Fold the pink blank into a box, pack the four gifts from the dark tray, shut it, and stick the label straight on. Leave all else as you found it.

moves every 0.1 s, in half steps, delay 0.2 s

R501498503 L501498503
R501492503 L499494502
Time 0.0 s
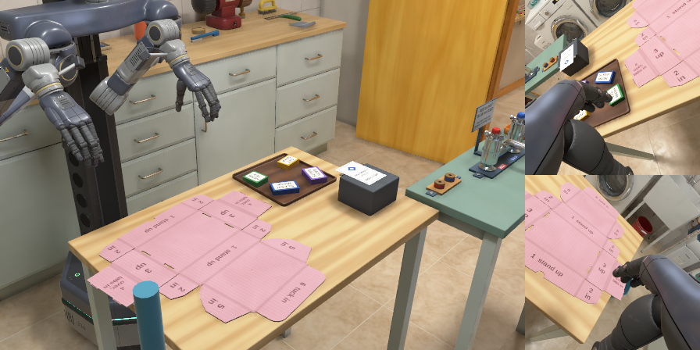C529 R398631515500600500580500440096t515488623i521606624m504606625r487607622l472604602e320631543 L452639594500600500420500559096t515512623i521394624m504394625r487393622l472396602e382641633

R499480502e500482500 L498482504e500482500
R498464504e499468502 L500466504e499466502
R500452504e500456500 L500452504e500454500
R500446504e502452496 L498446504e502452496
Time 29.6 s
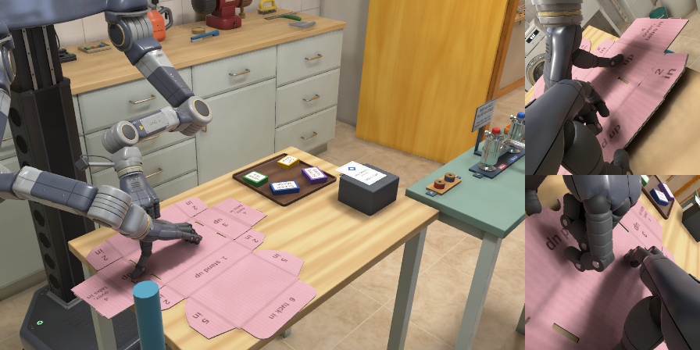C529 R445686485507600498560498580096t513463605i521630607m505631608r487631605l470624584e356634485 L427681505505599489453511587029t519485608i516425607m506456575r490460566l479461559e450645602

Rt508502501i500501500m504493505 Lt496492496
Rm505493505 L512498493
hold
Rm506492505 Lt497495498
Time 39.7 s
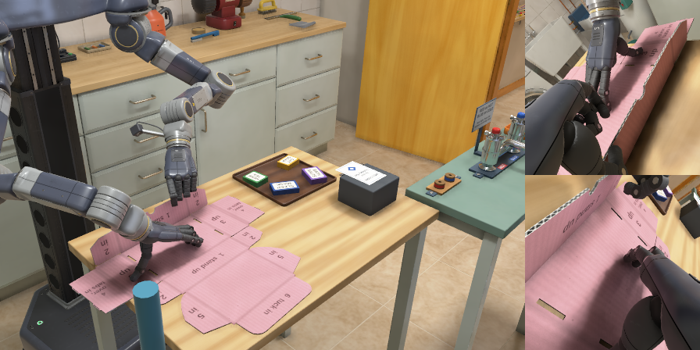C529 R446686483508600496562498579096t516463605i521629607m503632607r487631605l470624584e356634485 L446670523499598481483519597022t514479607i516427608m506456575r490460566l479461559e465636632

Rt497505505i502499502 L584482504503524498500
L596500499503524500500t501500500
Rm503482509 L600508499503524500500
L599510497503524500500
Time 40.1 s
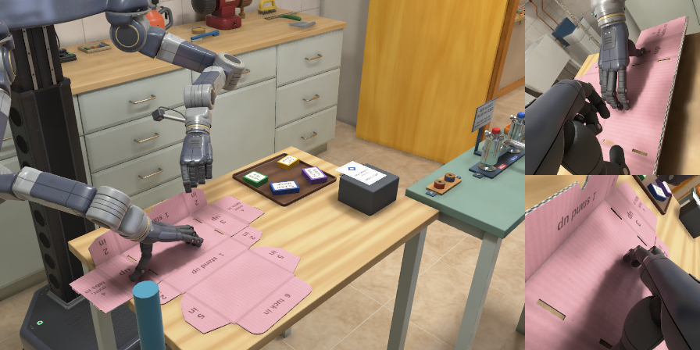C529 R446686483508600496562498579096t515463605i521630607m503632607r487631605l470624584e356634485 L460663525500599484502516599023t516480606i516427608m506456575r490460566l479461559e473623635

Ri502499501m503481509 L591518490502522499500
L582528482502522499500
L572540472502522499500
Ri501499500m503480508 L563550467502520499500
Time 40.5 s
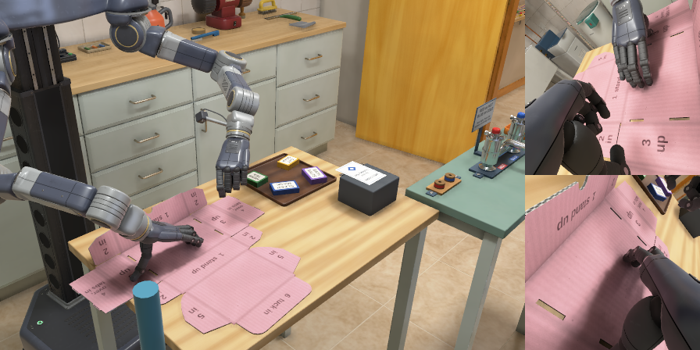C529 R446686483508600496562498578096t515463605i521630608m504632607r487631605l470624584e356634485 L481666524498599486518514597023t516479606i516427608m506456575r490460566l479461559e475619632

L554554466502518499500e491500416
Rt496506504 L550550467502516499500
Rt496506505m503479509 L534534476500510497500
hold
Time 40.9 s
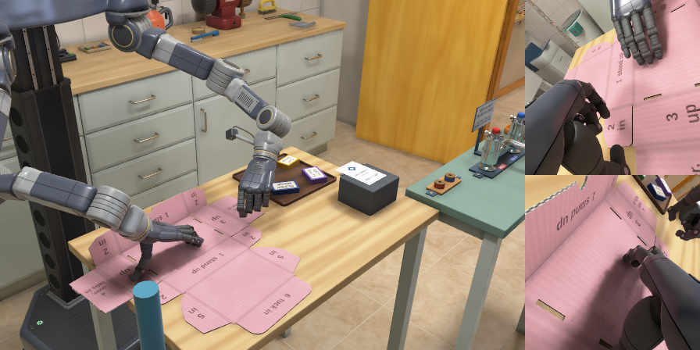C529 R446686483508600496562498578096t516463605i521629607m504632607r487631605l470624584e356634485 L494676517495599488533513593023t517479606i516427608m506456575r490460566l479461559e473621616

Rt496506505
Rm503478509 L503500500
hold
hold
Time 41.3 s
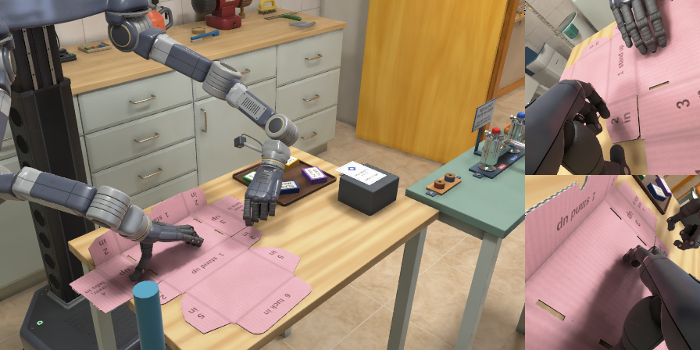C529 R446686483508600496562498578096t515463605i521629607m504632607r487631605l470624584e356634485 L497679515496599488536513592023t517479606i516427608m506456575r490460566l479461559e471621608

R495532504 L502510496501498502500
R498530507m504477509 L503524490501492502500
R499532508 L502532486502488499500
L503534485502488499500
R495532504m503479510 L498524484
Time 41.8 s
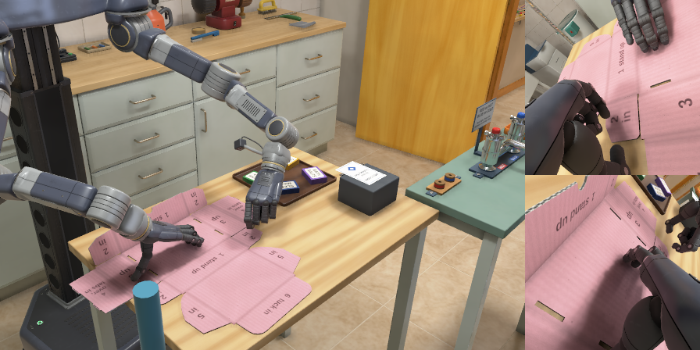C529 R446686483509600496562498578096t514463605i522629607m504631607r487631605l470624584e356634485 L497681514496599488533513593023t517479606i516427608m506456575r490460566l479461559e470621606

Ri500501500m503480510 L491510485500498500500
L488504484
Ri499501499m503481509 L487504483
Rt498506505m503482509 L485500484
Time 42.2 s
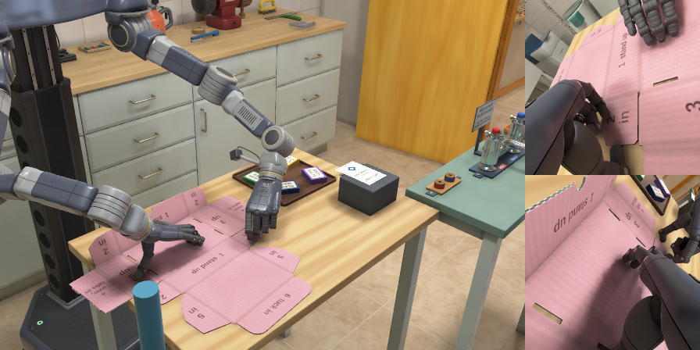C529 R447686484509600496562497578096t514463605i522629607m504629608r487631605l470624584e356634485 L497686510497599489528512595023t516480606i516427608m506456575r490460566l479461559e469623603

Ri499500500m503484509 L486492485
L486484485t502497499
Rt499506505m502486508 L486476485t503496498
L485472484t503494497
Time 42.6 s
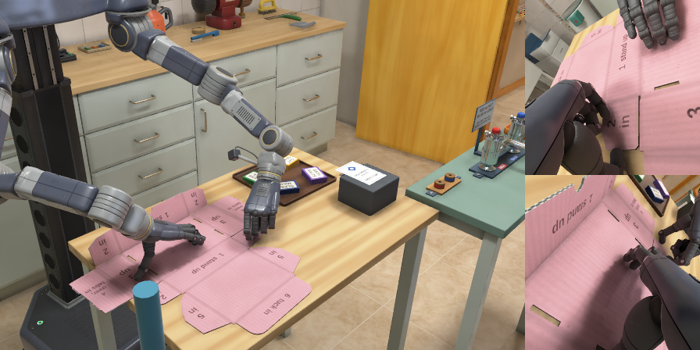C529 R447686484510599497562497579096t514463605i521630607m505627609r487631605l470624584e357635485 L496685510497599489528511595026t515482608i516427608m506456575r490460566l479461559e469622602

Rm502487508 L483468481e508482501
Re509494498 L476466476t504492496
Rm502488508 L472466471t504492496
Rt500506505m502489507 L475480474t504491497
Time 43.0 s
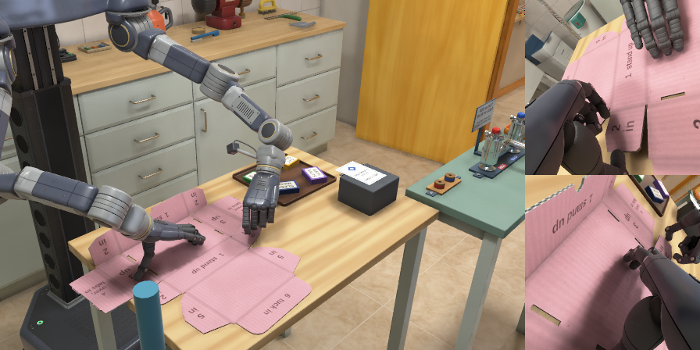C529 R447686484510599497562497579096t514463605i521630607m505627609r487631605l470624584e356635485 L496679508497599489528511595027t515484608i516427608m506456575r490460566l479461559e470620603

Rm502489507 Lt504493498
Rt501506505m502490507 Lt503496499
Rm502490506
Rt502506505m502491506 Lt501499501
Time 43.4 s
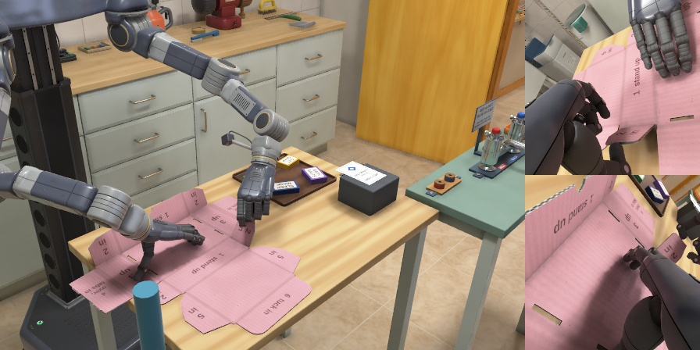C529 R447686484510599497562497579096t513463605i521630607m504628610r487631605l470624584e356634485 L493673505497599489528512595020t518477604i516427608m506456575r490460566l479461559e471617603

Lt500500502
Rm503492506 Lt499501503
L501518502496500501500t499502504
Rt502505505m503493505 L512524516490500503500t499503504
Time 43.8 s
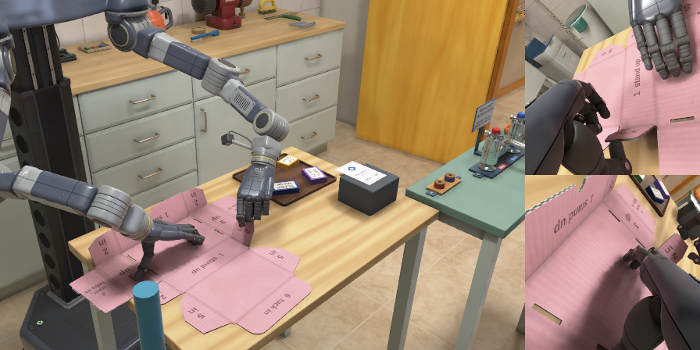C529 R447686484510599496562497579096t514463605i521630607m504628609r487631605l470624584e356634485 L493673505497599489528512595018t519475603i516427608m506456575r490460566l479461559e471617602

R494534502t503505505m503493505 L520530525488500504500t499503504
Rm503494505 L520532523486500505500t499502503
L516534518485500504500t499502502
Rm502495505 L510538513487500503500t500501500
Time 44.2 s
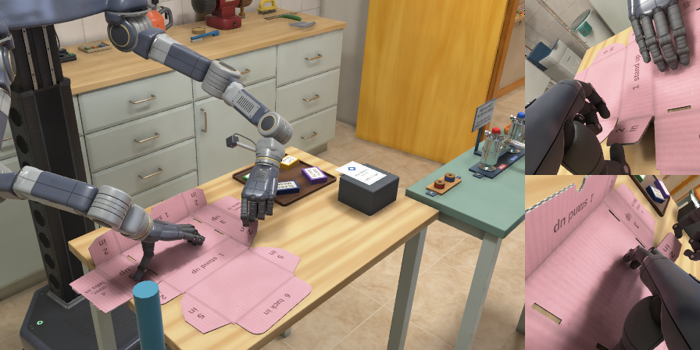C529 R447686484509599496562497579096t515463606i521630607m504628609r487631605l470624584e356634485 L495676508495598483528517594021t517478607i516427608m506456575r490460566l479461559e471621606

L496530498490500503500t500500499
Rm502495505 L480514477492500503500t500500498
L470494465498500501500t500500499
Rm501496505 L469476463508500497500
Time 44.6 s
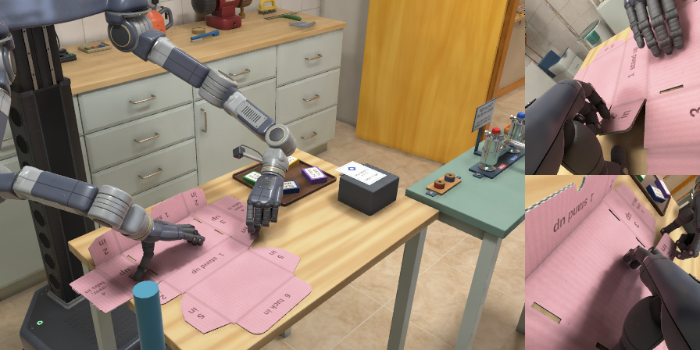C529 R447686484509600496562498579096t515463606i521630607m505629609r487631605l470624584e356633484 L497683510492596474527527592023t516480608i516427608m506456575r490460566l479461559e468627608

Rm501496504 L465462458512500496500e511466479
Rm501497504 L461456452510500497500e510460470
L454468444e498474464
L448490439496500501500t500499499e485496461
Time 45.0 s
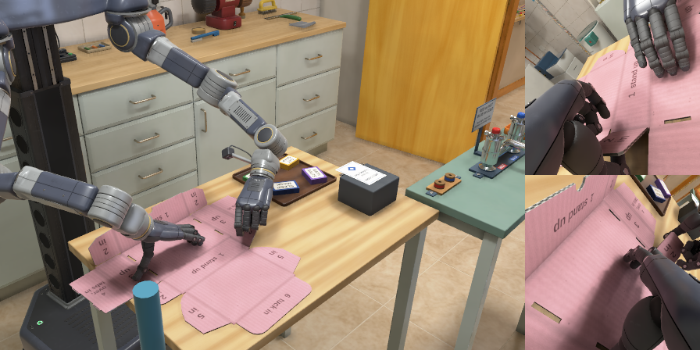C529 R447686484509600496561498579096t515463606i521630607m504629609r487631605l470624584e356634484 L490678502493597477528524593023t516480607i516427608m506456575r490460566l479461559e468624604

Rm502498504 L450518442490500503500
L462540454488500504500
Rt502506504 L484524482494500502500
Rm502498503 L515480516503498498500
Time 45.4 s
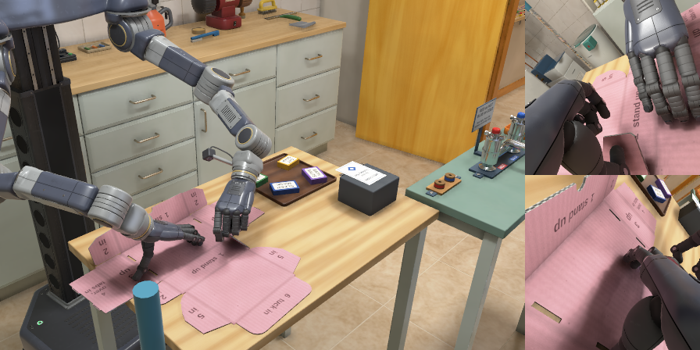C529 R447686484509600496561498579096t515463606i521630607m504629609r487631605l470624584e356633484 L479676489493597476528525593023t516480606i516427608m506456575r490460566l479461559e466622596

Rm501499503 L538462539510498497500t501500500
Rt502505504 L542476548513500497500
Rt503504504 L536486543512506493500
Rt503504504 L528488534511516484500e516472508
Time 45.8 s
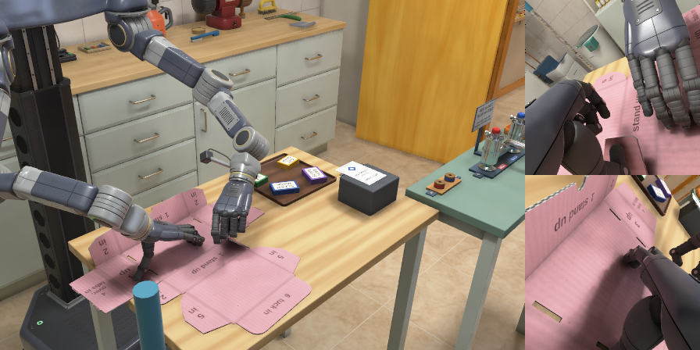C529 R447686484509600496561498579096t515465606i521630607m504630608r487631605l470624584e356633484 L480674491493597477527524593022t516479606i516427608m506456575r490460566l479461559e467622597

Rt503504504 L519484521507526477500
Rm501494505 L511480511504534472500
Ri501500500m502493505 L506480508504540469500
Rm502492505 L505478506504540469500
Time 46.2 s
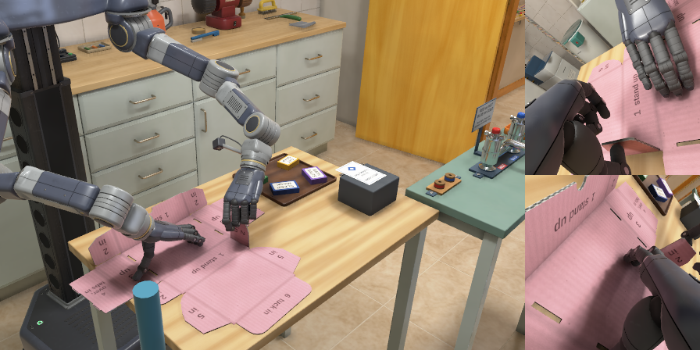C529 R447686484508600495561499579096t515463605i520630607m504634607r487631605l470624584e357633484 L487671499502599484540513591023t517479606i516427608m506456575r490460566l479461559e470616599

L501484504503528478500
Rm501491506 L498494501501512492500
Ri501499500
Rm501490506 L502502499500500500500
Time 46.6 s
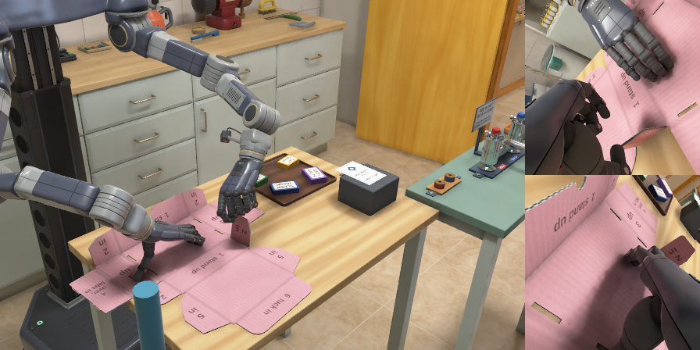C529 R447686484508600495561499579096t515463605i521630607m504633607r487631605l470624584e357633484 L489666500519597484564500577023t517479606i516427608m506456575r490460566l479461559e471612597

hold
Rm502489506 Lt500501502i500498503m500501501
Lt500506510i500491511m500499513
Rm502488507 Lt500517516i503479516m499483536
Lt499527515i503473512m499459546
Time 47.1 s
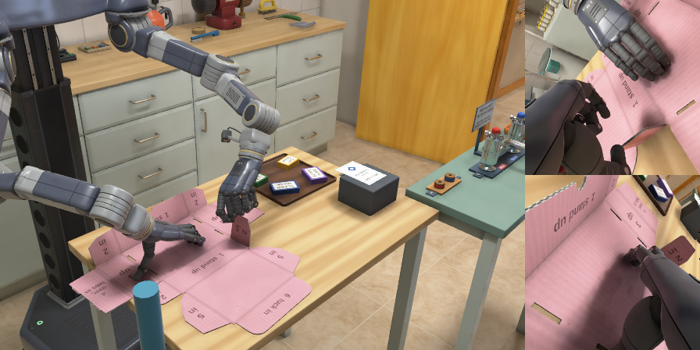C529 R447686484508600495561499579096t515463605i521629606m504633607r487631605l470624584e357633484 L489667500520597483565500576024t517480607i516425610m506457576r490460566l479461559e471612597

Rm501487507 L500500500t501525507i505480504m501448533
Rt502505504 Lt498515500i505491500m502459513
Ri502500501m501486508 Lt498506498i504497499m501474501
Lm500488500
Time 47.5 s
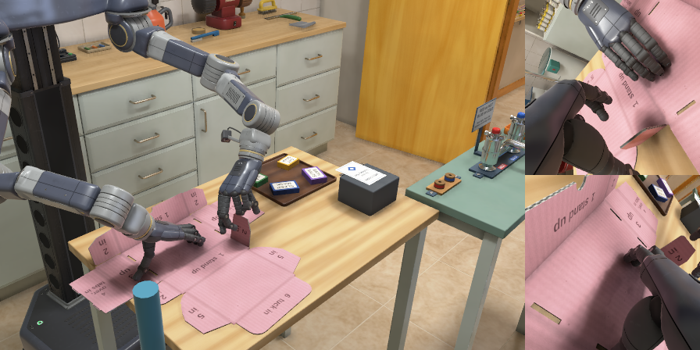C529 R447686484508600495561499579096t515463605i521629606m504633606r487631605l470624584e357633484 L489667500520597483565500576090t517509624i521396625m505411625r490460566l479461559e471612597

Rm502485508
hold
hold
Rm502484509
Rt502506505i501500501
Rm501483509
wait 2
Ri501500500m502482509 Lt500498501i500502501m500501500
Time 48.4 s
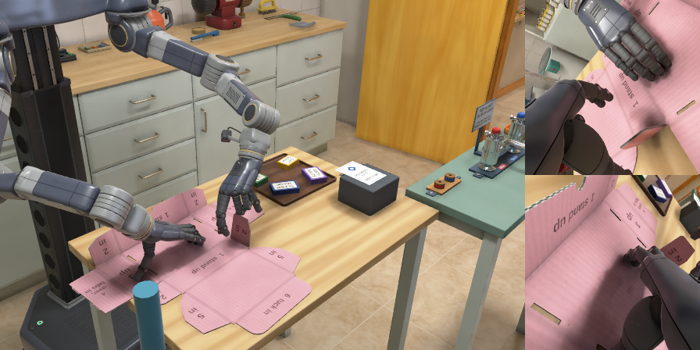C529 R447686484508600496561498579096t515463605i521630608m504632607r487631605l470624584e357633484 L489666500520597483565500576096t515512623i523394624m506394625r490460566l479461559e471612597

R491530502494500505500 L497506502t500489502i500510502m500505500
R490530503492500503500m502481509 L495510506t500490502
R490530503491500502500 L496510505m500505500
R490530503491498502500t502506505 L497508502t500497500i500503500m500505500
R490530503491498502500m502480509 L498508501i500503500m500505500
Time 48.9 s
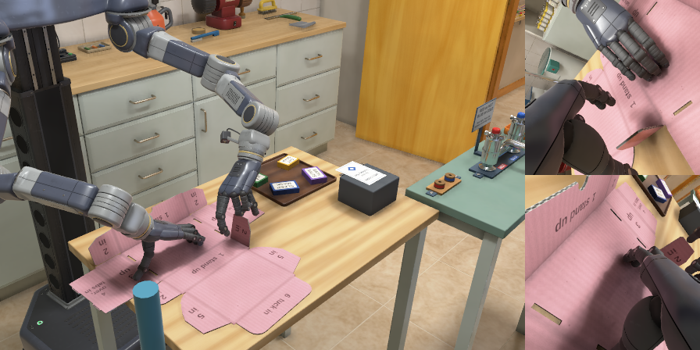C529 R447686484511599494561498579096t515463605i521630607m504632607r487631605l470624584e356634485 L488668501520597483565500576087t515503625i523404626m506398625r490460566l479461559e471613598

R490528503491500502500i502500500 L498510501t500498500m500505500
R490528503491500502500t503506505 L500508500t500497500i500503500m500505500
R490528503491500502500m503480508 L500508500m500505500
R490528503491500502500t504506505 L500508500t500497500i500503500m500505500
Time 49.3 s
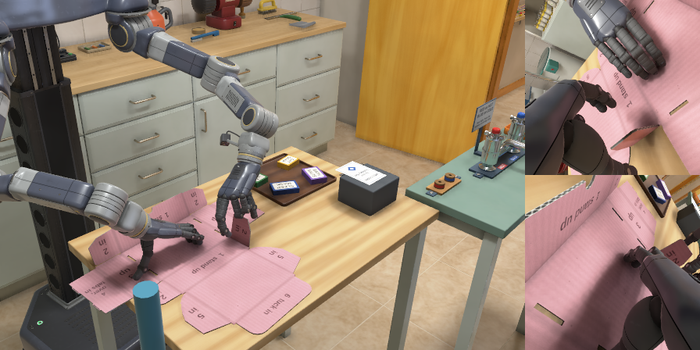C529 R447686484515598491561498579096t513463605i520630607m503631608r487631605l470624584e353636485 L488670501520597484565500576079t515500625i523407626m506405625r490460566l479461559e471614599

R490528503491498502500t505506505i503499500 L498508501t500498500i500503500m500505500
Rm504481508 L497508500t500498500m500505500
Rt506506505m504482508 L500508500t500498500i500503500m500505500
L500508500t500498500m500505500
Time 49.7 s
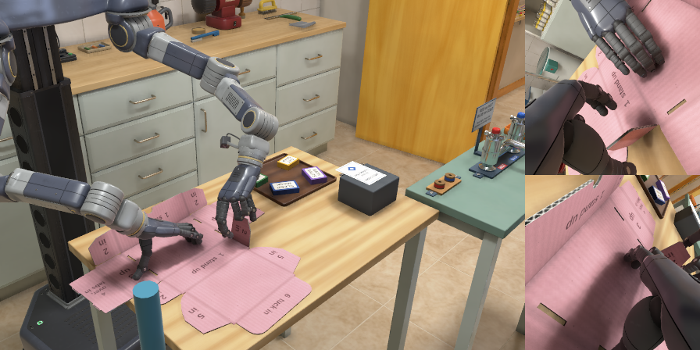C529 R447686484519597488561498579096t513463605i521630606m502629608r487631605l470624584e350638486 L488671501520597483565500576071t515497625i523411626m506411625r490460566l479461559e470615598

Rt507506505i502498502m505483508 L500508500t500497500i500503500m501505500
Li500503500m501505500
Rt507506505 Lt500498500m500505500
Rt507506505m505483508 Lt500497500i500503500m500505500
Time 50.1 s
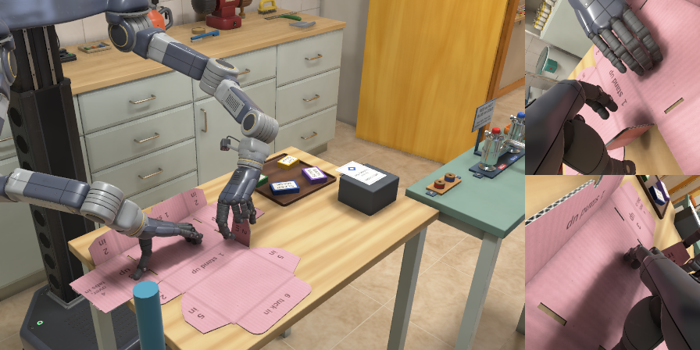C529 R447686484519597487561498579096t513463605i522630606m503629608r487631605l470624584e350638486 L488673501520597484565500576063t515494625i523414626m506417625r490460566l479461559e470615598

Rt508506505i501498502m506484508 Li500503500m500505500
Lt500497500i500504500m500505500
Rt508506504 Lt500497500i500504500m500505500
Rm506484507 Lt500497500i500504500m500505500
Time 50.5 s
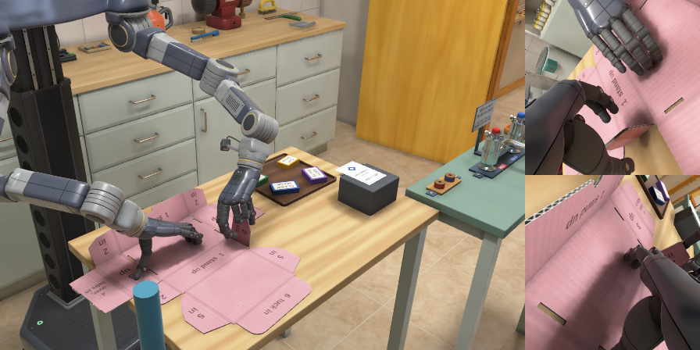C529 R447686484519597488561498579096t514463605i522630606m503629609r487631605l470624584e350638486 L488673501520597484565500576055t515491625i523417626m506424625r490460566l479461559e470615598

Ri501497502 Lt500497500i500505500m500505500
Rt508505504m506485507 Lt500496500i501505500m500505500
Ri500497502 Lt500496500i501506500m500505500
Lt500495500i500506500m500505500
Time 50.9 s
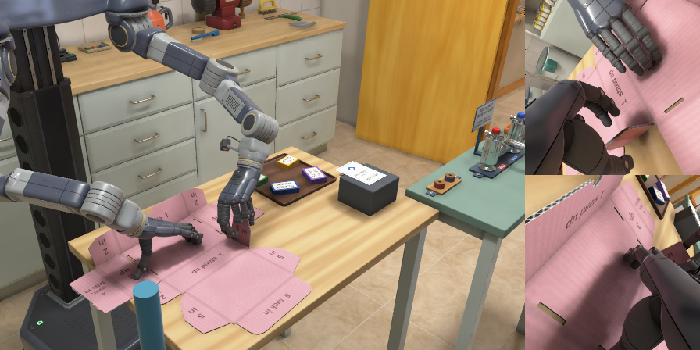C529 R447686484519597487561498579096t514463605i522630607m503629609r487631605l470624584e350638486 L488673501520597483565500576046t515488625i523423626m506430625r490460566l479461559e470615598

Rm507485507 Lt500495500i500507500m500505500
Rt508505503 Lt500494500i500507500m500506500
Rt509505503i500497502m507486507 Lt500494500i500507500m500506500
Lt500494500i500507500m500506500
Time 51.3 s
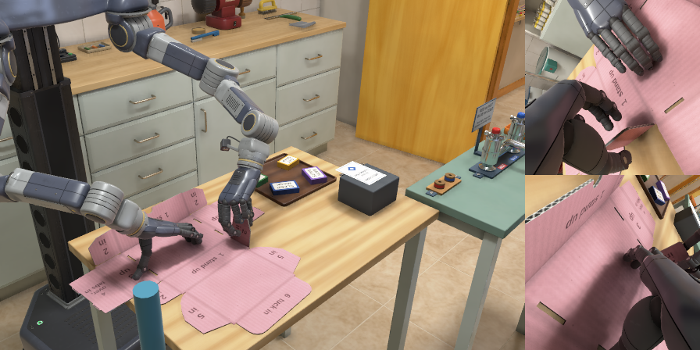C529 R447686484519597487561498579096t514463605i522630607m503629609r487631605l470624584e350637486 L488673501520597483565500576033t515482625i524431626m506436626r490460566l479461559e470615598

Lt500493500i500507500m500506500
Rt508505503 L497500500t500493499i500507499m500506499
Ri500496503 Lt500493499i500507499m500506499
Rm507487506 Lt500494500i500506500m500504500
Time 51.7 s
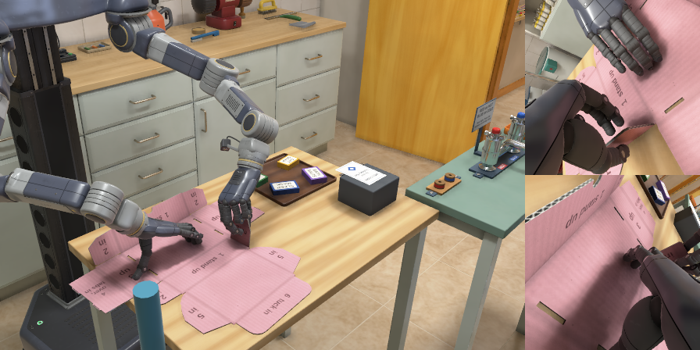C529 R447686484519597487561498580096t515463605i522630607m503630609r487631605l470624584e350637486 L488673501520597484565500576017t515474625i524440626m506444626r490460566l479461559e470615598

Rt507504502 Lt500495500i500505500
Ri499496502 Lt500495500i500505500m500501500
Lt500494500
Ri499496503m508487506 Lt500494500
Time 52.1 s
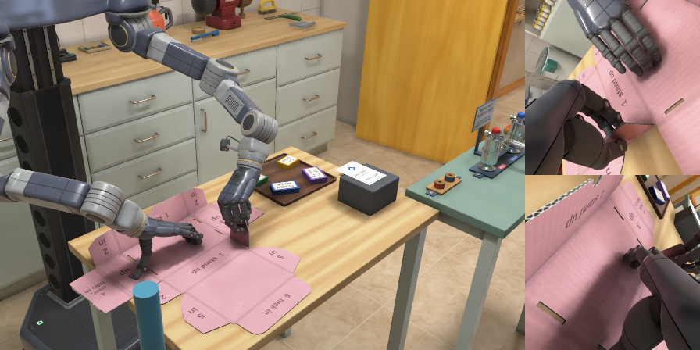C529 R447686484519597487561498579096t515463605i522630607m504630609r487631605l470624584e350637486 L488673501520597484565500576004t515467625i524447626m506449625r490460566l479461559e470615598

Rt506504502 L490496507494500492500t500497499i499502499m500502499e512498526
L481490517488500484500t501493497i498505498m499505498r500500498l500500499
Rm508488506 L476488524484500482500t501489495i498507497m499507496r500500497l500500497
L471488525484500482500t502487496m499506497r500500497
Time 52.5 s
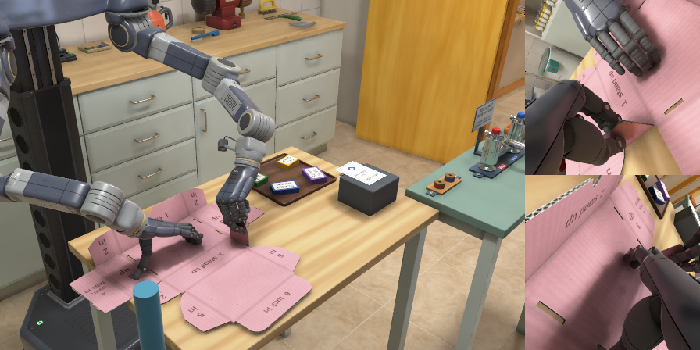C529 R447686484519597488561498579096t515463605i521630607m504630608r487631605l470624584e350637486 L487672502524595481565499576001t515465625i524449626m507449625r490460566l479461559e471615601

Rt506503502 L468492524484500482500t502487496r500500497l501499497
Rm505488506 L468494524485500484500r500500497
Ri499496502 L467498523490502487500i498506498r500500497l501499498
L469502522495502494500r500500497l500500498
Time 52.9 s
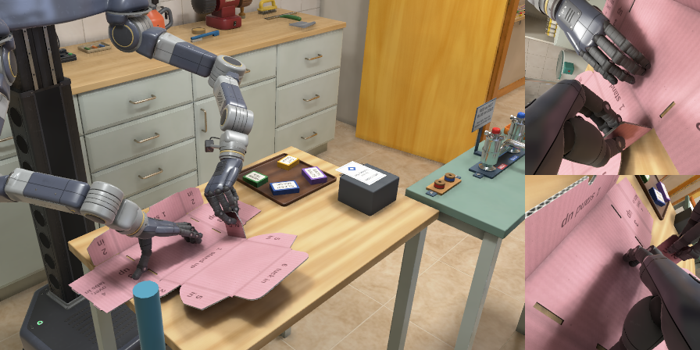C529 R447686485519597488560498580096t515463605i522630607m508630608r487631605l470624584e350637486 L482670506537588469565500576000t514464624i524450625m506451625r490460562l479460556e474618615

L472510522e501502522
Ri498496502m502488506 L471516522t504487496r500499497l500500498
Rt506503502 L473522521
Ri499497502m501488506 L475526520
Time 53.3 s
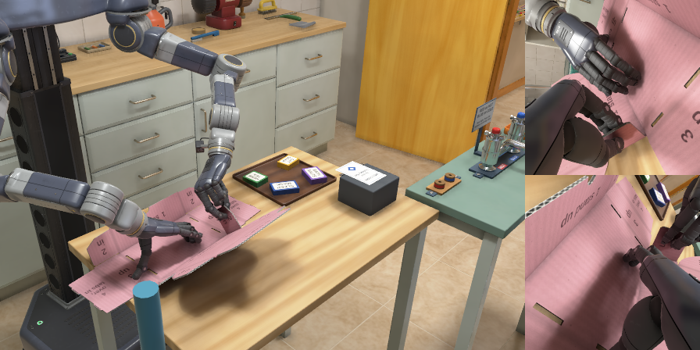C529 R447686485519597488560498580096t515463605i521629607m508630608r487631605l470624584e350637486 L477671511541584465565500576000t512464624i524450625m506451624r490460559l479460553e475620623

Rm501488506 L483524513t506487496r499499499l500499499
Rt506502501m500489506
Rm500489506
Ri500498502m499489506 Li498506497r500499499
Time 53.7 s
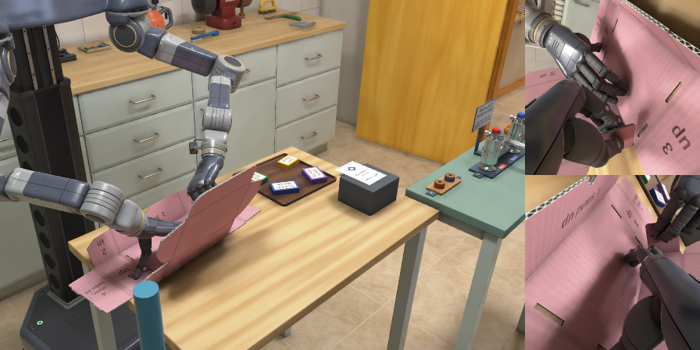C529 R447686485519597488560498580096t514463605i520629607m507630608r487631605l470624584e350637486 L472673514541584465565500576000t513464624i524450625m506451624r490459557l478459552e474622626

Rm499489506
Ri501498502m498489506 L500510503500500497500
L498512504498500494500
L495514504495498494500
Ri502498502m498489506 L494514505495498494500
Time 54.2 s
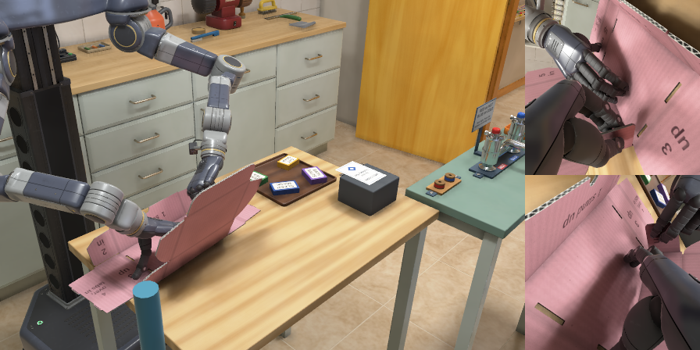C529 R446686485519597488559498580096t514463605i520629607m506630608r487631605l470624584e350637486 L472673514542584464565500576000t513464624i523451625m506451624r490458556l478458551e474622627

Rt506502501 L495514504494500492500
Ri503498502m497489507 L495512504495500491500t506486496r500499499
Rm497490506 L495512504495500491500
L495512504494500492500
